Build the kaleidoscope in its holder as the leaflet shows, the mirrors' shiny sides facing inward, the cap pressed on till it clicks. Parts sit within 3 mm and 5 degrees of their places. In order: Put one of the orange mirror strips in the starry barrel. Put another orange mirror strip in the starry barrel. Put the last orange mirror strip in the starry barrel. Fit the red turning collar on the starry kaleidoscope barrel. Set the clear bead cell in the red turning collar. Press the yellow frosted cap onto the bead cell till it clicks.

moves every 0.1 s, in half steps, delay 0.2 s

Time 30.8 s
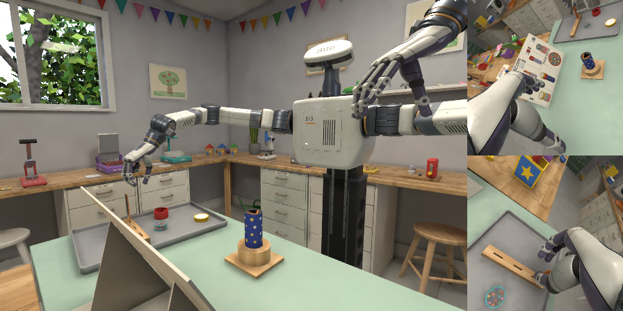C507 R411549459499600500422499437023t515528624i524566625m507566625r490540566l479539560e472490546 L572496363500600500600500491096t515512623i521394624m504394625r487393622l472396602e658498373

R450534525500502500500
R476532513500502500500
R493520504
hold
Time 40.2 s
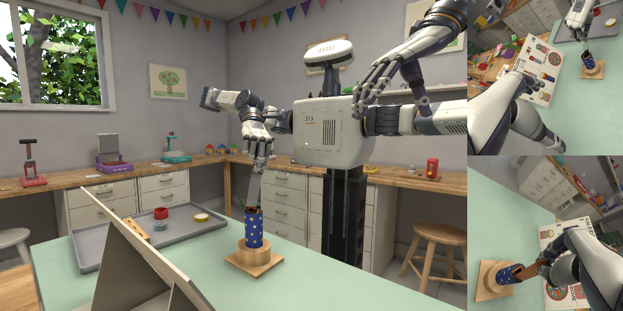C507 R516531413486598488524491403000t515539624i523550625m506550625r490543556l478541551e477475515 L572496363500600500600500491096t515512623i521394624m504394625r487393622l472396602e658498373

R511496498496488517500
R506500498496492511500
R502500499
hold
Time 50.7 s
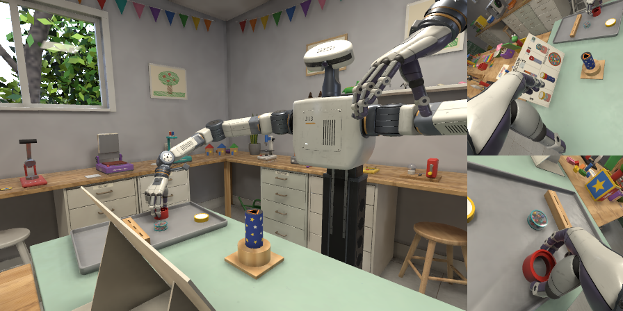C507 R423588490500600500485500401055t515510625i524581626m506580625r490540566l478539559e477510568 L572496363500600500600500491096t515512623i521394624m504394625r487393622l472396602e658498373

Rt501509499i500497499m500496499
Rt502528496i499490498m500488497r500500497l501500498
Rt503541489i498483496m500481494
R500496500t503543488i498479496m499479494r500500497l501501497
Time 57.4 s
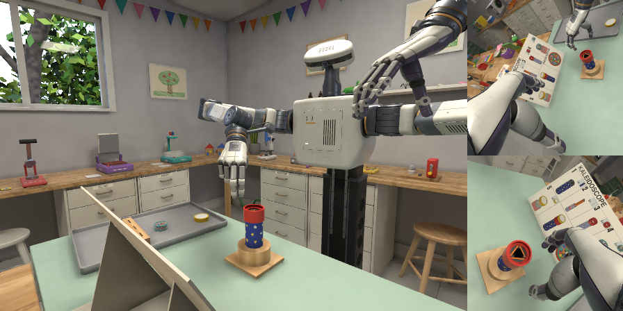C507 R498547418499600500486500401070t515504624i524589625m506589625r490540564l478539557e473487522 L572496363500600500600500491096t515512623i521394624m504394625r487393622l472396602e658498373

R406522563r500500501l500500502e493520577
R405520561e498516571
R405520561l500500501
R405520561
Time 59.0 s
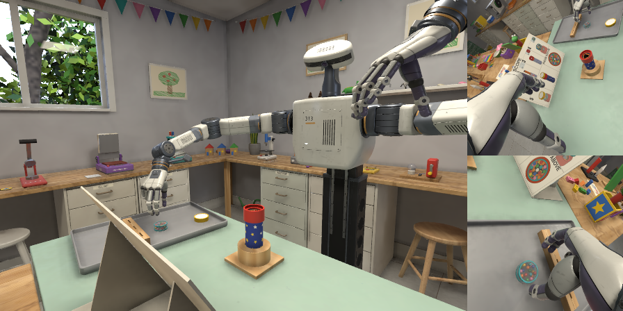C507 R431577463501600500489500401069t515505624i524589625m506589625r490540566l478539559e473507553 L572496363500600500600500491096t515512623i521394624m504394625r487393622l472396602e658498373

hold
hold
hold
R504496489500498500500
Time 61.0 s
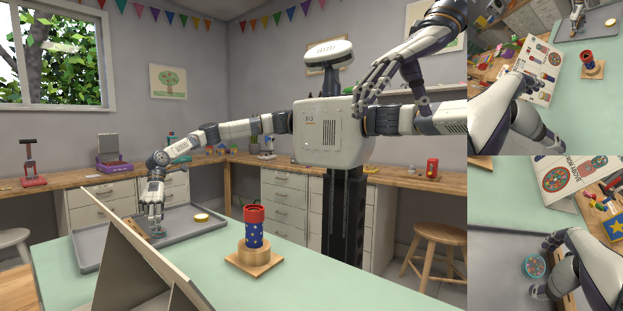C507 R433583450501600500510500400069t515505624i524589625m506589625r490540566l478539559e472513539 L572496363500600500600500491096t515512623i521394624m504394625r487393622l472396602e658498373

hold
hold
R501508502501500502500
R501514502
R503522500
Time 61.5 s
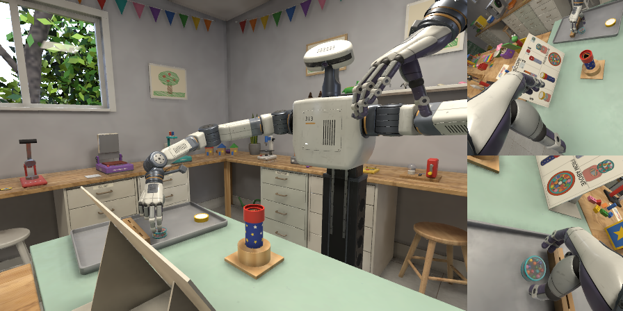C507 R433584449500600500515500401069t515505624i524589625m506589625r490540566l478539559e472514536 L572496363500600500600500491096t515512623i521394624m504394625r487393622l472396602e658498373

R501524502
R501520502
R500512500
R500506500
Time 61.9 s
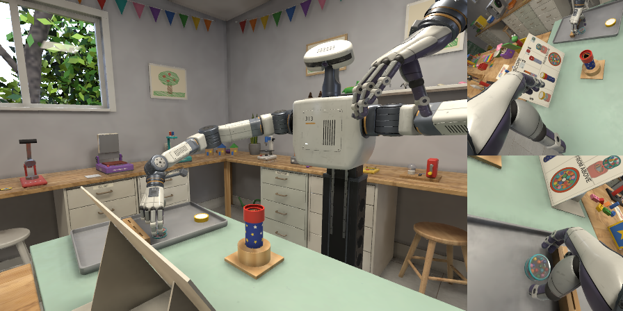C507 R434589449500600500515500401069t515505624i524589625m506589625r490540566l478539559e472517536 L572496363500600500600500491096t515512623i521394624m504394625r487393622l472396602e658498373

hold
hold
R500500500t500506500i499495500m500495500
hold
Rt500506500i500495500m500495500
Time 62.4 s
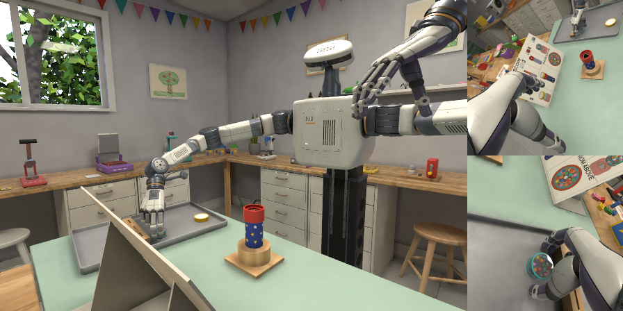C507 R434590449500600500515500401069t515505624i524589625m506589625r490540566l478539559e472517535 L572496363500600500600500491096t515512623i521394624m504394625r487393622l472396602e658498373

Rt500505500i500495500m500495500
Rt500504500i500495500m500495500
Rt500504500i500495500m500495500
Rt500504500i500495500m500495500
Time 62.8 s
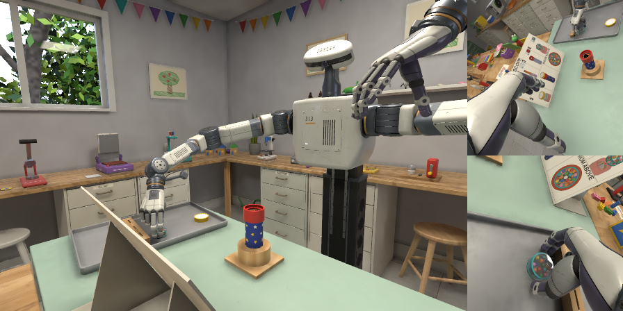C507 R434590449500600500515500401055t515512624i524582625m506583625r490540566l478539559e472517535 L572496363500600500600500491096t515512623i521394624m504394625r487393622l472396602e658498373

Rt500504500i500495500m500495500
Rt500504500i500495500m500495500
Rt500504500i500495500m500495500
Rt500501500i500499500m500499500
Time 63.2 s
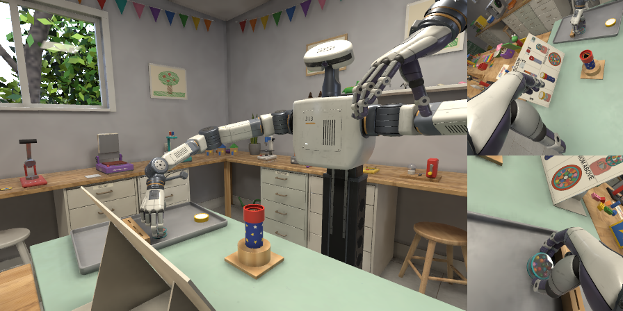C507 R434590449500600500515500401043t515517624i524575626m506575626r490540566l478539559e472517535 L572496363500600500600500491096t515512623i521394624m504394625r487393622l472396602e658498373

Rt501516497i499493498m500493497r500501498l501500499
Rt503532491i498486496m500486494r500500497l501500497
Rt504542485i498480495m499480493r500500497
Ri498480495r500500497l501500497
R500492500t504541485i498478494m500479493r500500497
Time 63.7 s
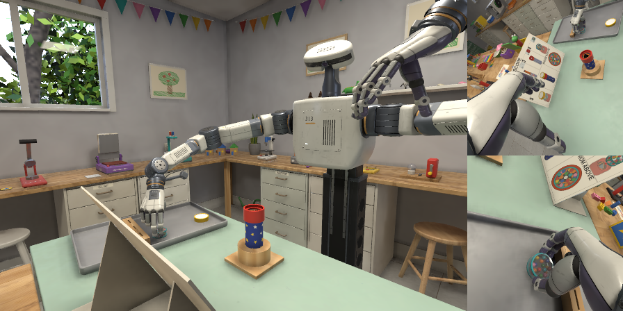C507 R434590449500600500515500401039t515519624i523573625m506573625r490540564l479539557e472517535 L572496363500600500600500491096t515512623i521394624m504394625r487393622l472396602e658498373

R500482500m500479492r500500497l500500498
R500462500r500500497l500500498
R500444500e496466514
R506424498i497479494r500501497l500501498e493456514
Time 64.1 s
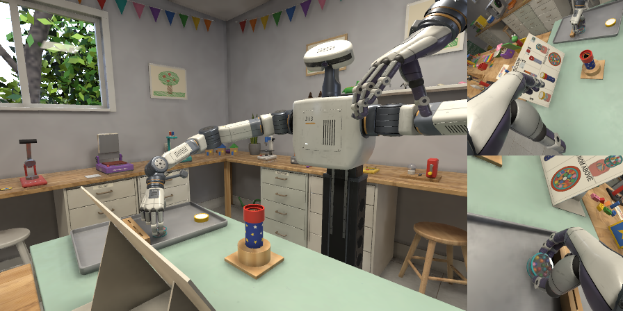C507 R434587449500600500515500401038t515519624i524573625m506573625r490540560l479539554e472515536 L572496363500600500600500491096t515512623i521394624m504394625r487393622l472396602e658498373

R516414491e496454517
R535412483e497454518
R556420473r499501499l500501499
R574438463
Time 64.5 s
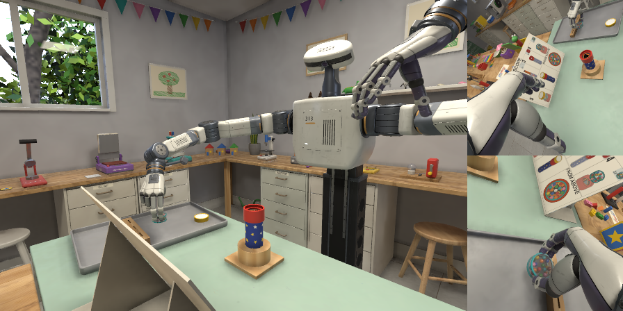C507 R436571448500600500515500401038t515519624i523573625m506573625r490541557l479540552e471506540 L572496363500600500600500491096t515512623i521394624m504394625r487393622l472396602e658498373

R587456456
R593470451r500502499l500501499e501470489
R593474451
R594476453
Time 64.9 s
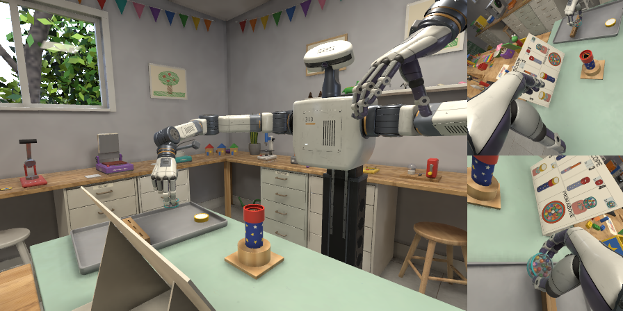C507 R452559440500600500515500401038t515519624i523573625m506573625r490542557l478541551e471499539 L572496363500600500600500491096t515512623i521394624m504394625r487393622l472396602e658498372

R597478453
R596476451e503472460
R594476453e504470456
R593476454e506472452
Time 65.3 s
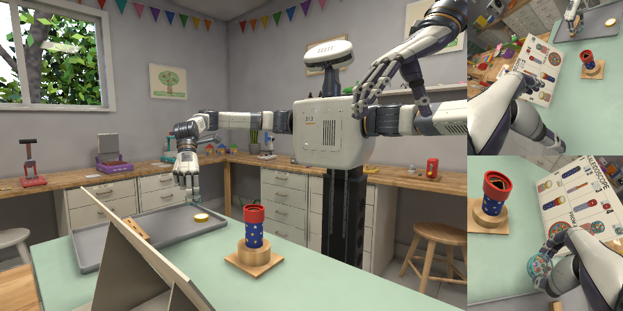C507 R470555431500600500515501401038t515519624i523573625m506573625r490543556l478542551e471495535 L572496363500600500600500491096t515512623i521394624m504394625r487393622l472396602e658498373

R594476453e509472447
R596476451e514468437
R593478454
R587484456
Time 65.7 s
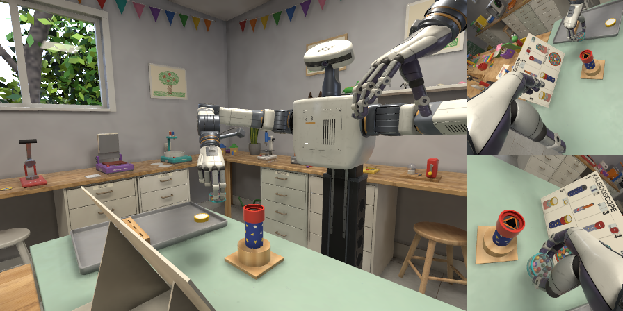C507 R492549419500600500515500401038t515519624i523573625m506573625r490543556l478542551e473487521 L572496363500600500600500491096t515512623i521394624m504394625r487393622l472396602e658498373

R576492463
R556508473
R535518483
R516520491e504504486
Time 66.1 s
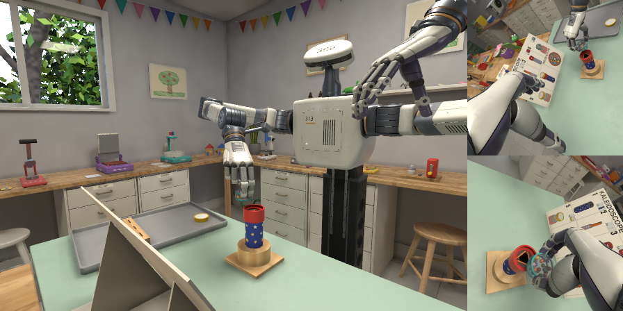C507 R508546411500600501515501401038t515519624i523573625m506573625r490543556l478542551e476484512 L572496363500600500600500491096t515512623i521394624m504394625r487393622l472396602e658498373

R505514496e502502493
R500506500e500500500
Re500500500
hold
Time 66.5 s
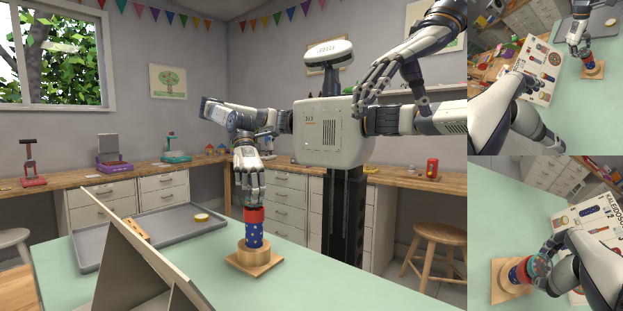C507 R513550409500600501515501401038t515519624i523573625m506573625r490543556l478542551e477485507 L572496363500600500600500491096t515512623i521394624m504394625r487393622l472396602e658498373

Rt503541484
hold
R498504501
R498508501502500499500
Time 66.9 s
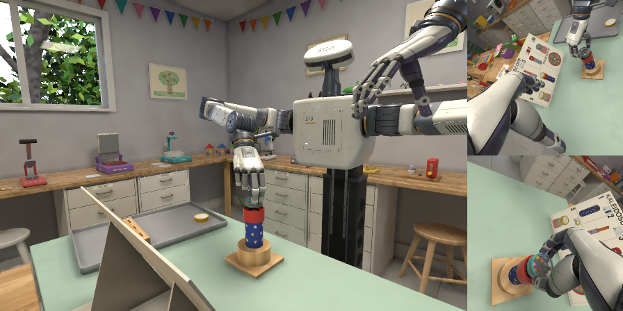C507 R513550409500600500515500401038t514519624i523573625m506573625r490543556l478542551e477485507 L572496363500600500600500491096t515512623i521394624m504394625r487393622l472396602e658498373

R498510501
R500508500
R500508500
R500508500
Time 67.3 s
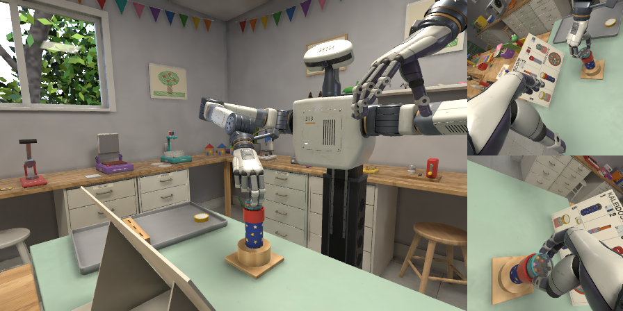C507 R512552409500600501515501401038t514520624i523573625m506573625r490543556l478542551e477486507 L572496363500600500600500491096t515512623i521394624m504394625r487393622l472396602e658498373

R500510500
R500510500
R500510500
R500508500
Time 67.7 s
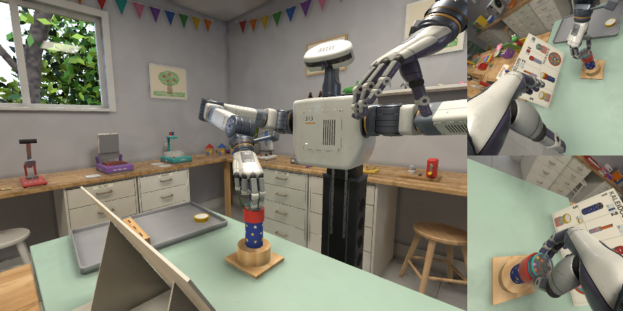C507 R512554409500600501515501401038t514520624i523573625m506573625r490543556l478542551e477487507 L572496363500600500600500491096t515512623i521394624m504394625r487393622l472396602e658498373

hold
hold
hold
Rt501522495i499489498m500489497
R498502501t500501500i500499500m500499500
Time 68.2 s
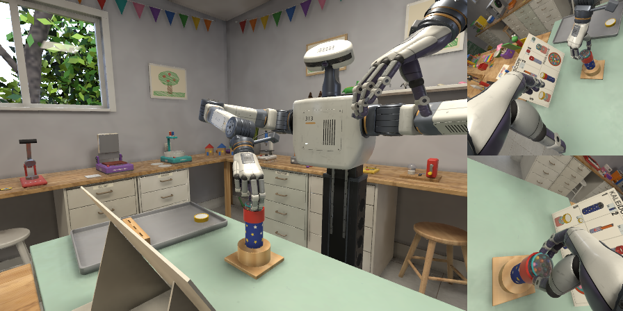C507 R512554409500600501515500401038t514520624i523573625m506573625r490543556l478542551e477487507 L572496363500600500600500491096t515512623i521394624m504394625r487393622l472396602e658498373

Rt500498500i500502500m500502500
R500498500t500497500i500504500m500504500
R500484500t500491499i500511500m500511500r500499502l500499501
R500466503t501483499i500518500m500519500r500497504l501497503
R492446512t501488500i500512500m500512500r500499505l500499504e499470520
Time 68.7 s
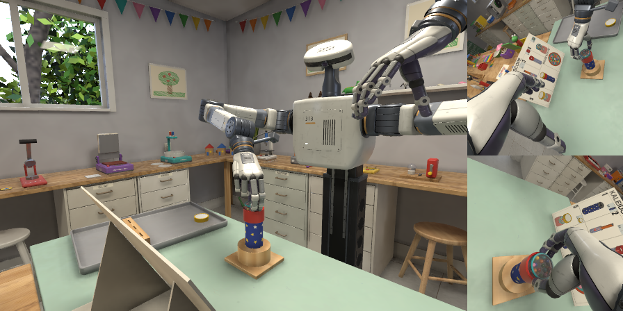C507 R512554409500600501515501401044t514516624i524575625m506575625r490543556l478542551e477487507 L572496363500600500600500491096t515512623i521394624m504394625r487393622l472396602e658498373

R484434527t501495501i500504500m501504500r500499503l500499503e494466539
R465456554500502500500t500501501r500500502l501500505e485480566
R449494579t500502500r500500502e478504588
R440514589500502500500r500500502l501500504e479516601
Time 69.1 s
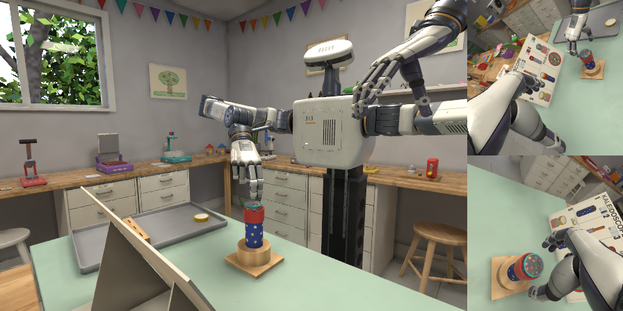C507 R510542413500600501515501401073t515502624i524590626m506591625r490541561l478540555e475482515 L572496363500600500600500491096t515512623i521394624m504394625r487393622l472396602e658498373

R441522591500502500500r500500502l500500502e484520604
R443522590500502500500r500500502e491522603
R441522588502502499500r500500502e497526603
R441522588502502499500e504524600
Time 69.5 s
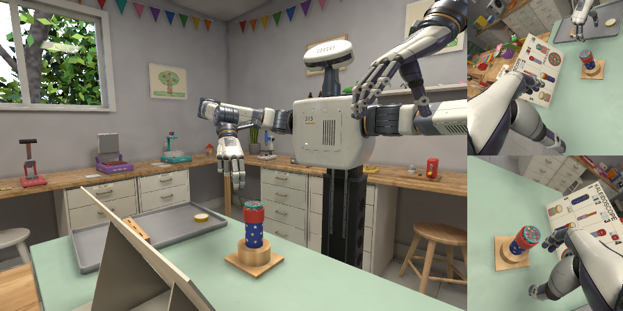C507 R498545432500600500513500401071t515504624i524590626m507590625r490541564l479539559e472486537 L572496363500600500600500491096t515512623i521394624m504394625r487393622l472396602e658498373

R440522589500502500500r500499501e511524599
R443522590500502500500e517526596
R441522591500504500500e524526588
R441522588e528526587
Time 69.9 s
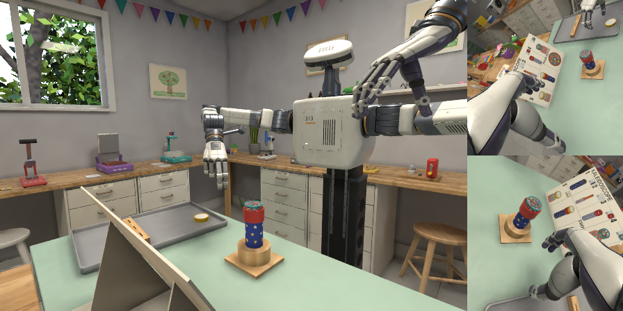C507 R487549448500600500512500401071t515504624i524590626m507590625r490541565l479539560e473490553 L572496363500600500600500491096t515512623i521394624m504394625r487393622l472396602e658498373

R441524588501502502500e531526582
R444534585501502502500e532524570
R449546579e531520560
R460570558500502500500e519518534
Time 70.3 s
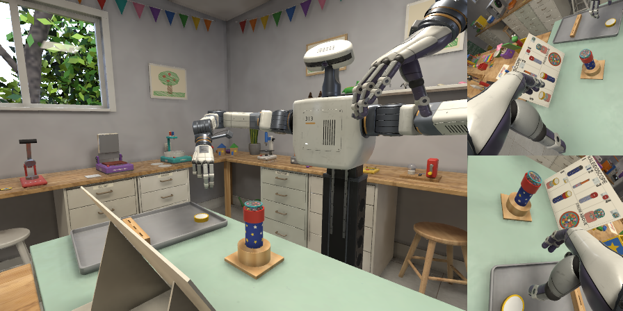C507 R473555470500600500509500400071t515504624i524590626m507590625r490540566l479539560e481497576 L572496363500600500600500491096t515512623i521394624m504394625r487393622l472396602e658498373

R475590535500502500500
R488598516
R495592504500502500500
R500570500
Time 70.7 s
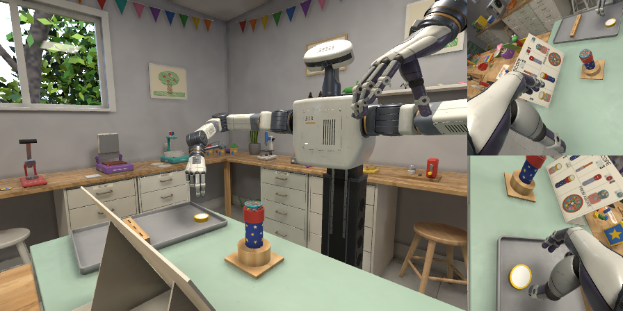C507 R466568481500600500508500400071t515504624i524590626m507590625r490540566l479539560e483499581 L572496363500600500600500491096t515512623i521394624m504394625r487393622l472396602e658498373

R500546500
R500522500
hold
hold
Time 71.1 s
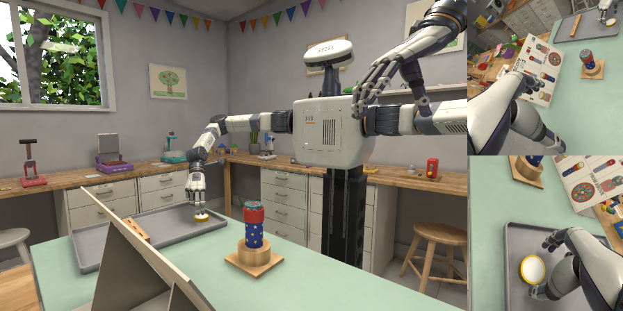C507 R465584481500600500507500400071t515504624i524590626m507590625r490540566l479539560e482503577 L572496363500600500600500491096t515512623i521394624m504394625r487393622l472396602e658498373

hold
R503508500
R503518500
R501526502
R500528500
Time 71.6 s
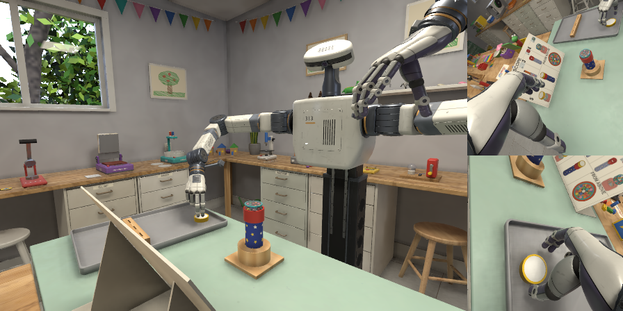C507 R466585481500600500507500400071t515504624i524590626m507590625r490540566l479539560e481503577 L572496363500600500600500491096t515512623i521394624m504394625r487393622l472396602e658498373

R500524500
R500516500
R500508500
hold
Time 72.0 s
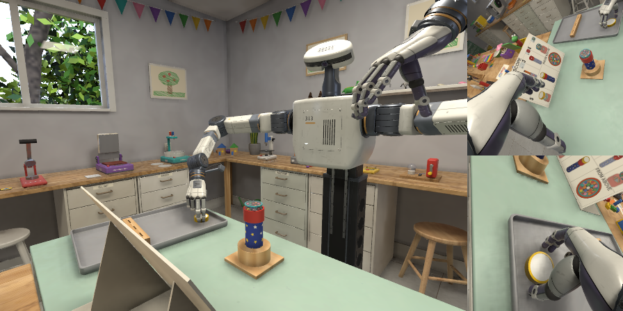C507 R466591481500600500507500400071t515504624i524590626m507590625r490540566l479539560e481505575 L572496363500600500600500491096t515512623i521394624m504394625r487393622l472396602e658498373

hold
hold
Rt500506500i500496500m500495500
hold
Rt500505500i500496500m500495500
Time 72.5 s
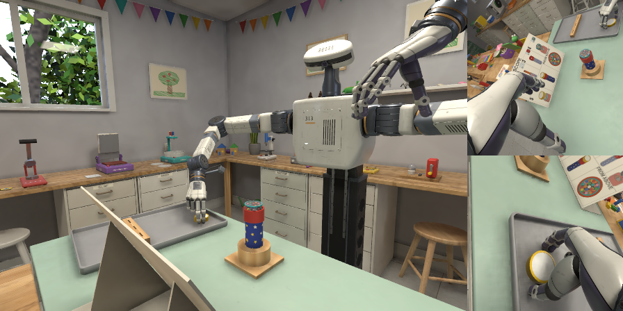C507 R466591481500600500507500400068t515505624i524589626m507589625r490540566l479539560e480505575 L572496363500600500600500491096t515512623i521394624m504394625r487393622l472396602e658498373

Rt500505500i500496500m500495500
Rt500505500i500496500m500495500
Ri500496500m500495500
Rt500499500i500495500m500499500
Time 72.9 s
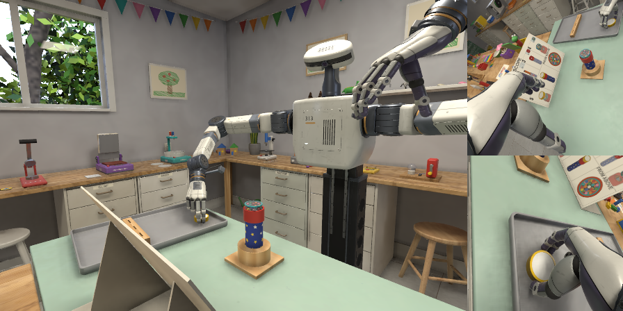C507 R466591481500600500507500400057t515511624i524584626m507583625r490540566l479539560e480505575 L572496363500600500600500491096t515512623i521394624m504394625r487393622l472396602e658498373

Ri500495500
Rt500501500i500500499
Rt501518498i499494499m500492498r500500499l500500499
Rt502534493i499486498m499484496r500500497l500500497
Rt504543487i498479496m499479493l501500497
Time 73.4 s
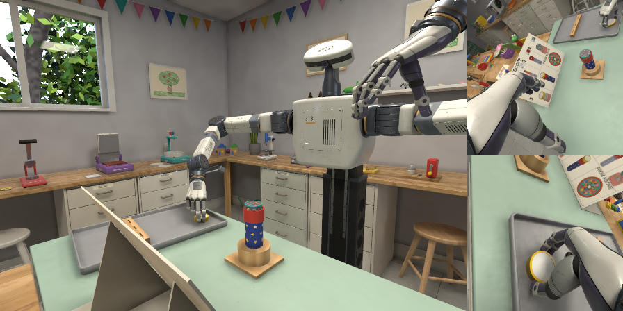C507 R466591481500600500507500400055t515510624i524579625m507581626r490540566l479539560e480505575 L572496363500600500600500491096t515512623i521394624m504394625r487393622l472396602e658498373

R500496500r500500497
R500488500t504542486i498477495m500477493r500500497l501501498
R500472500l500500498
R500454500r500500497l500500498
